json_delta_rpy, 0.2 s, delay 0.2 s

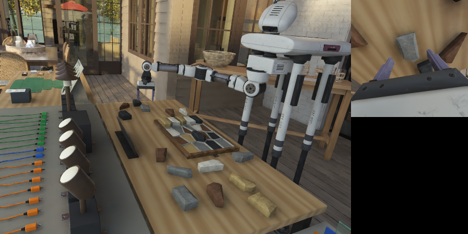R 744 -475 81, 1 -1 -100, 98 -19 1, 88. Base. Camera 1273 1069 564, -42 -84 -35, -90 42 8

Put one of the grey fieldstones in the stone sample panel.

{"arm": {"position": {"x": -1.2, "y": 0.8, "z": -23.5}, "rotation": {"roll": 0.6, "pitch": 0.4, "yaw": 0.8}, "grip": 0.65}}
